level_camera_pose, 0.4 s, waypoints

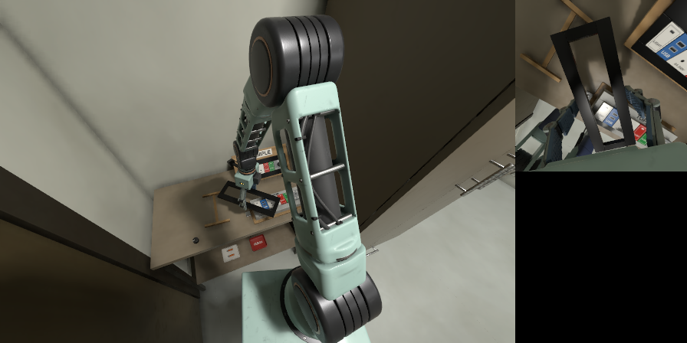R -39 645 420, 0 100 -1, 37 1 93, 99. Base. Camera 724, 0 75 66, 100 0 0
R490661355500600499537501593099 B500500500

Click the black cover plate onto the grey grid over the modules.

R511661357501600499485501599089
